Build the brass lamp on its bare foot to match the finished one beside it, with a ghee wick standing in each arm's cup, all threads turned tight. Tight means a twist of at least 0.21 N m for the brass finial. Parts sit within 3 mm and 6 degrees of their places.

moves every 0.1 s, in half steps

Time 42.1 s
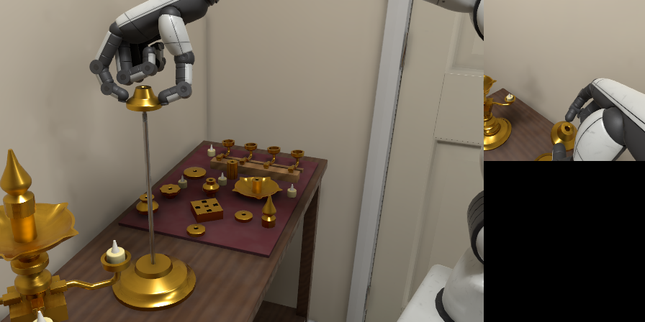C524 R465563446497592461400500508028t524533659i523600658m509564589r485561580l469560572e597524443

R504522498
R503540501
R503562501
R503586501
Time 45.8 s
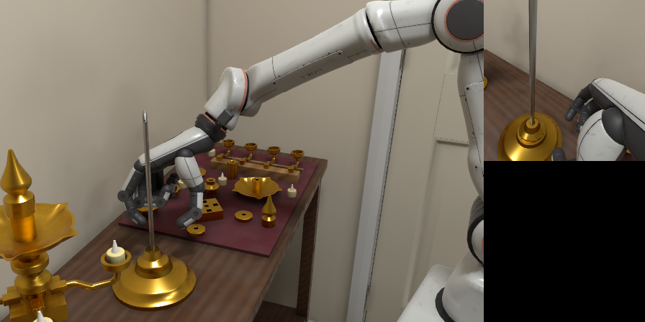C524 R467627465497592461400500507035t521527663i522605664m509562604r486559590l469557581e587527451

R514490602r500498504
R515488603502498499500
R514488602l501499502
R512488602502498499500
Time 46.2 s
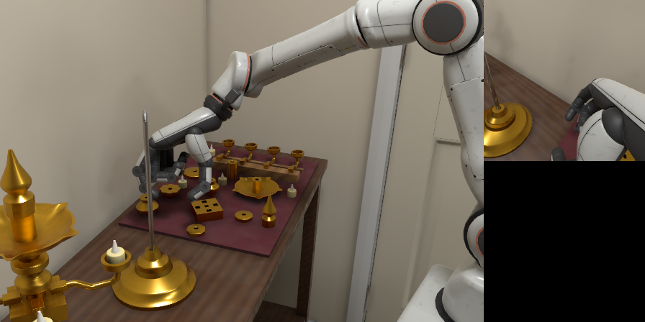C524 R470625488498592461400500506035t522527663i522605664m509562605r486557594l470556584e583530459

R513488604
R515488603500498500500
R516488601
R515488603
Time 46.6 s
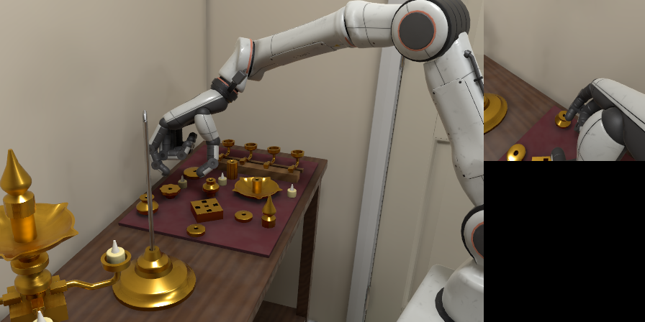C524 R473623510498592461400500505035t522527663i522605664m509562605r486557594l470556584e579535470

R514488602502498499500
R515488603
R515488603
R515490603501498502500
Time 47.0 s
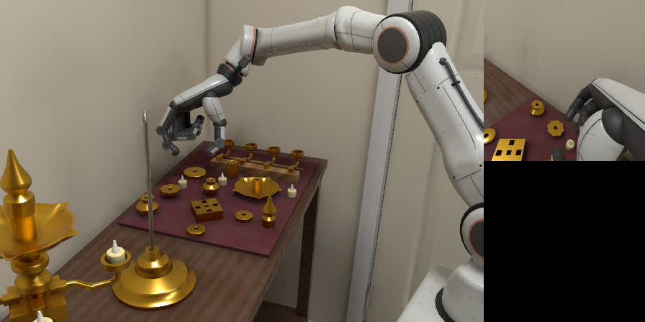C524 R475620533499592462400501504035t522527663i522605664m509562605r486557594l470556584e575544482

R514500602
R513514595
R510542577502498499500
R507566555
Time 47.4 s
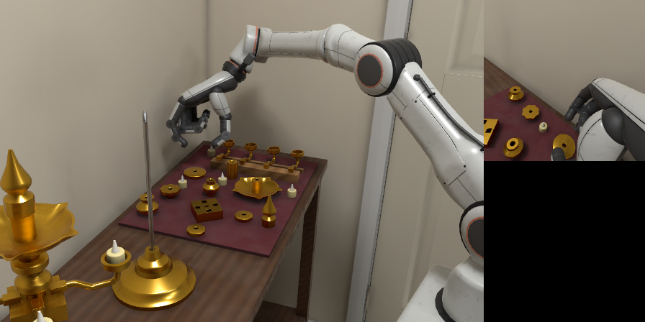C524 R478626552500592462400501502035t522527663i522605664m509562605r486557594l470556584e572559497

R503566530
R502548512501500502500
R500526500
hold
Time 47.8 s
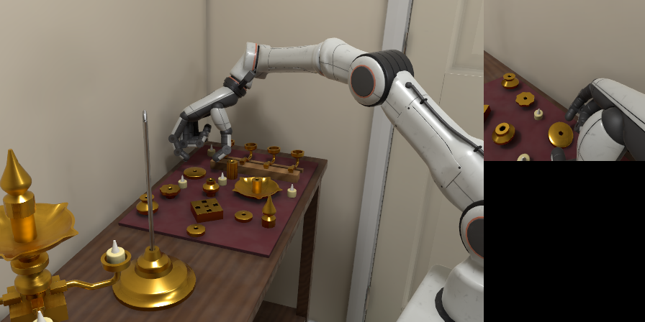C524 R478636555500592462400500502035t522527663i522605664m509562605r486557594l470556584e570565501

hold
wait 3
R501498497
hold
R501500497
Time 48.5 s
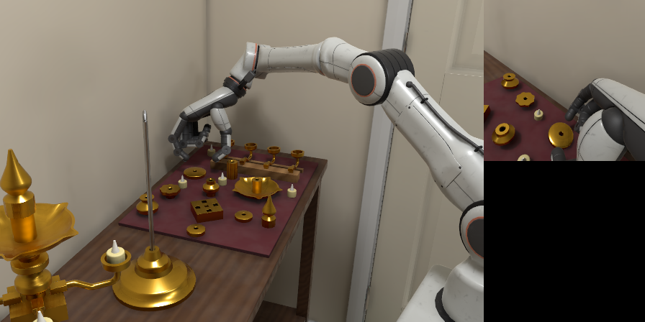C524 R478635555499593462400500502035t522527663i522605664m509562605r486557594l470556584e570565500

hold
hold
hold
R486516496
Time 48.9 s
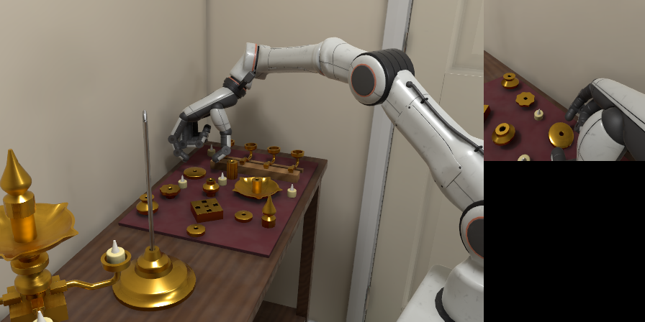C524 R478636555499593462400500502035t522527663i522605664m509562605r486557594l470556584e570565500

R474534494
R478544494
R490538499
R500522500
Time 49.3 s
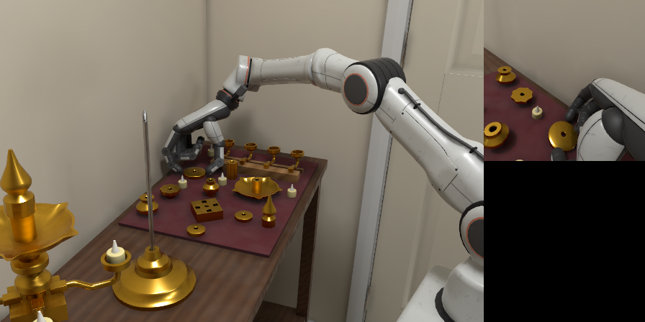C524 R474644555500592462400500502035t522527662i522605664m509562605r486557594l470556584e567569502

hold
hold
R501510497t501506492i502495492
R500514496t501511492i502489492
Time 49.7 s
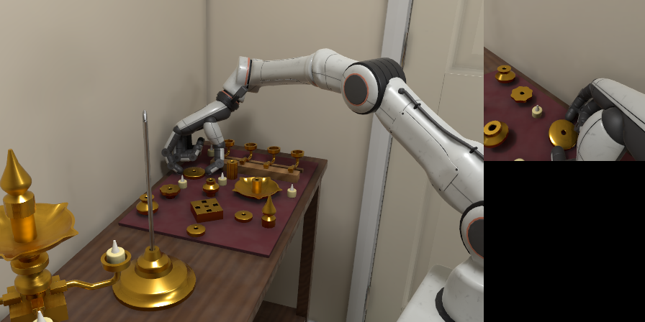C524 R474645554500593462400501502032t524530659i523604660m509562605r486557594l470556584e567570502

R500512496t500505498i500500501
R500506496t498505503i500492503m500500498r500501498l500500499
Rt499513501i502484500m500500495r500500496l500500496
Rt500521497i503478495r500500496l501501496
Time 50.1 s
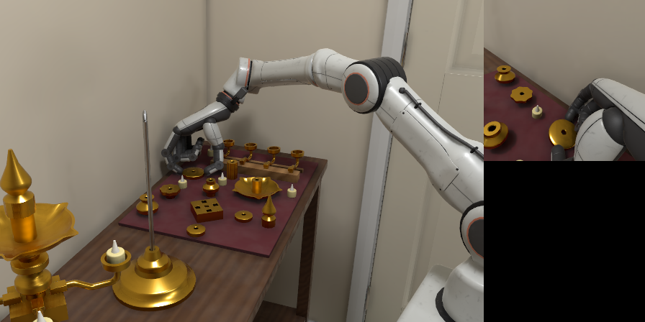C524 R473645554499593462400500502031t524530660i522603662m509562602r486557591l469556582e567569501

Rm500500495r500500496l501501496
Rt500522493i503480492m500500496r500500496l501501497
Rm500500496r500501496l501501497
Rm500500496r500501496l501501497
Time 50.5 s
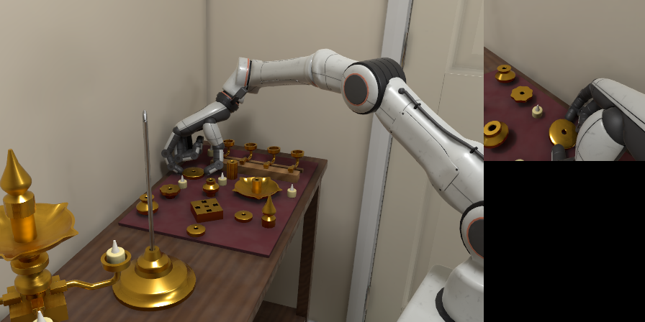C524 R473645554500593462400500502030t524531659i522602661m509562596r486557586l470557578e567570502

Rm500500496r500501496l500501497
Rt500521494m500500496r500501496l500501497
Rm500500496r500501496l500501497
hold
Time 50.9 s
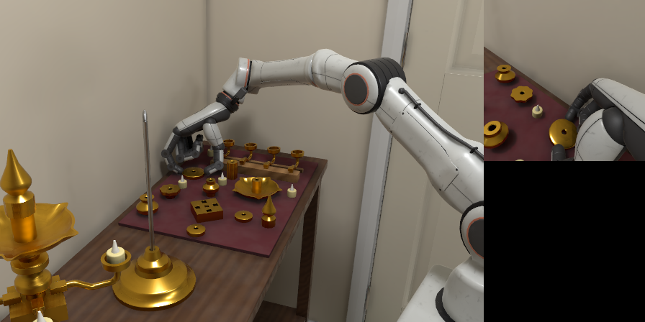C524 R473645554500593462400500502030t524530659i522602661m509562591r486558582l469559574e567569502

Rm500501497r499502498l500501498
hold
R503506496
R502486492m500501500r500502499
R501462481
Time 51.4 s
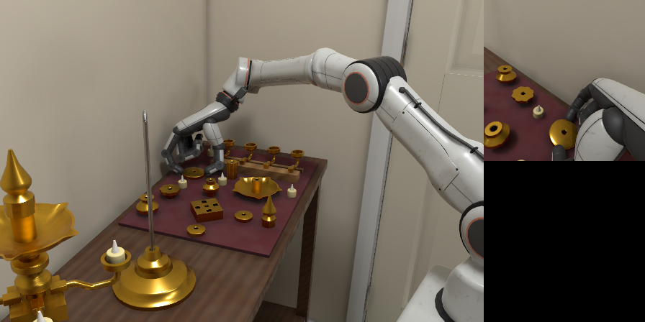C524 R473644553500593462400501502030t522531659i523602661m509563589r486561580l469560572e567569501

R497436456
R493422433t502521492i503482493
R493422420502502499500t502521492
R494426417
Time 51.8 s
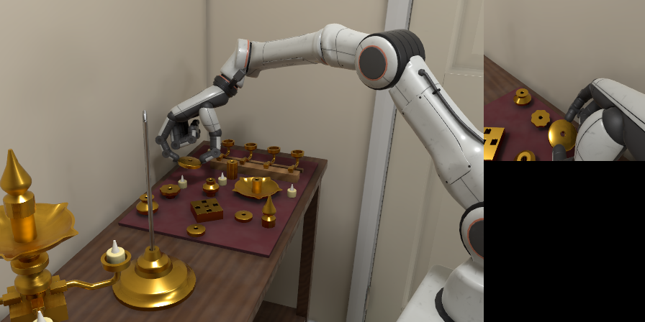C524 R472629538499593463400500503029t522531660i523600660m509564589r486561580l469560572e571554491

R494428414i503483494
R494428414498500501500
R493426413
R493426415500502500500
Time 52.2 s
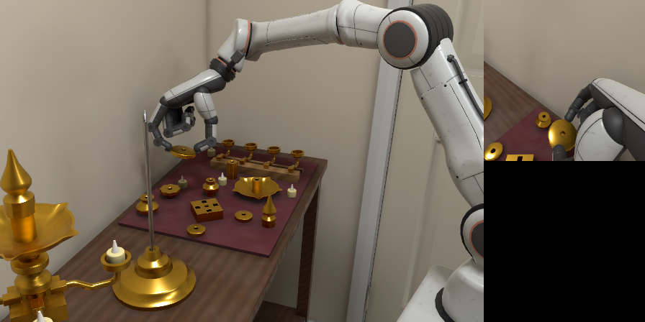C524 R470614520498593463400499504029t522531660i523600660m509564589r486561580l469560572e576540477

R494428417
R494428414
R493428413499500498500
R493426413
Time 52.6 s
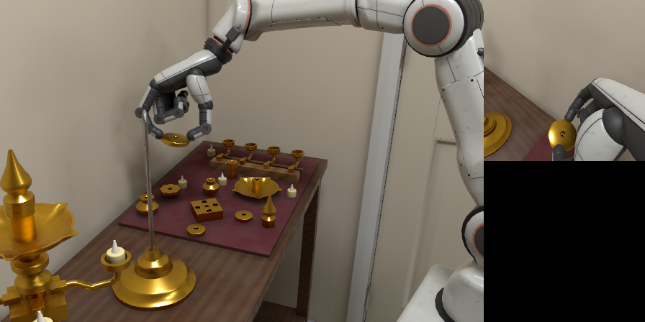C524 R469599501498593463400500505029t522531660i523600660m509564589r486561580l469560572e582532465

R494428417497502499500
R494428417
R494428414
R495428416500500500500
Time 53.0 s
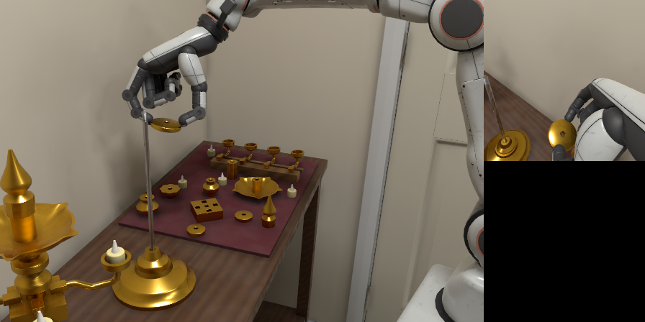C524 R467584482498593463400500506029t522531660i523600660m509564589r486561580l469560572e588527455

R494426414
R494428414500502500500
R494430414
R495432421
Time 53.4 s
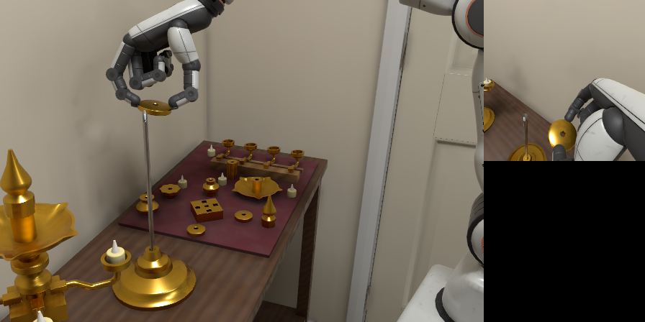C524 R465569464497593463400500508029t522531660i523600660m509564589r486561580l469560572e593525448

R497442436498500501500
R498458455
R500478475
hold
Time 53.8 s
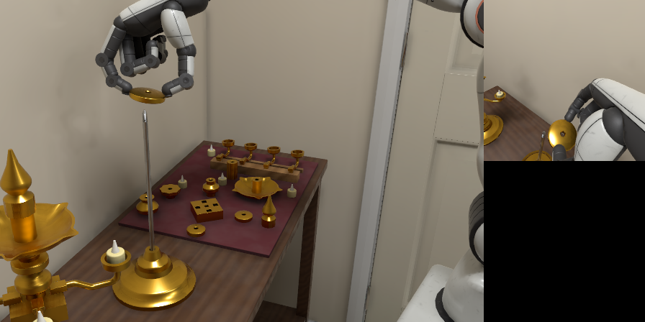C524 R465562455497593463400500508029t522531660i523600660m509564589r486561580l469560572e594524446

hold
hold
hold
hold
R505496502
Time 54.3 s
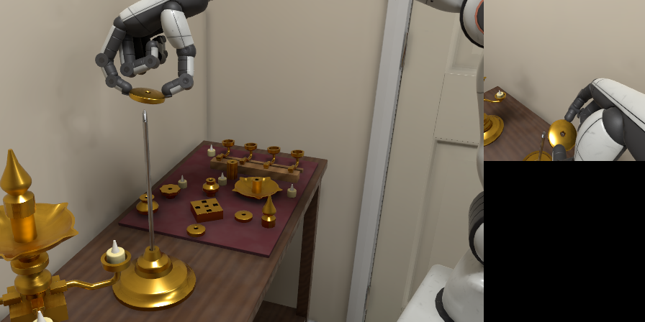C524 R465562455497593463400500508029t522531660i523600660m509564589r486561580l469560572e594524446

hold
hold
hold
R501496486501500493500
R500496470503500485500
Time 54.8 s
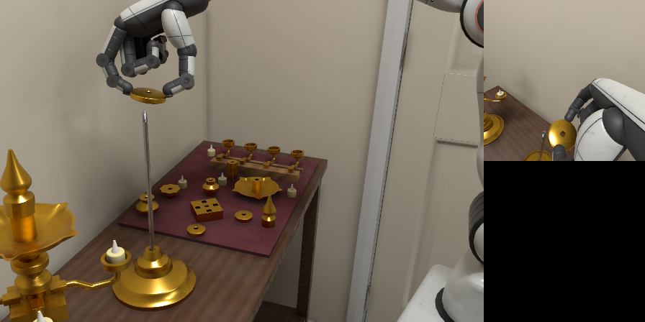C524 R465562454499593463400502508029t522531660i523600660m509564589r486561580l469560572e593525446

R497496461505500479500
R498496462505500479500
R499502473502500487500
R501510486501500493500
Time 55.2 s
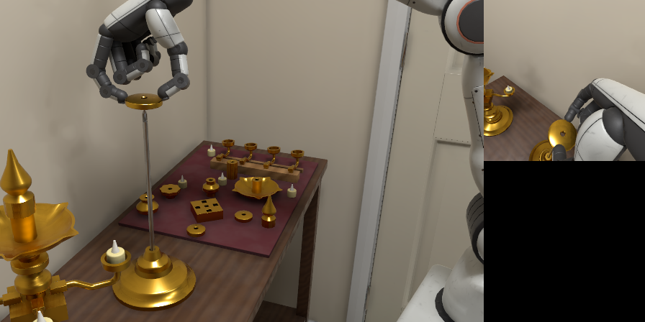C524 R465562447511593465401515509029t522531660i523600660m509564589r486561580l469560572e587526445

R503514496
R502514499
hold
hold
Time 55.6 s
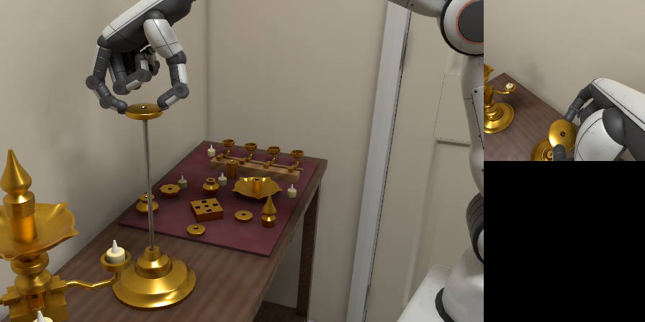C524 R465565446513593465402517508029t522531660i523600660m509564589r486561580l469560572e586526445

R504496503
hold
hold
hold
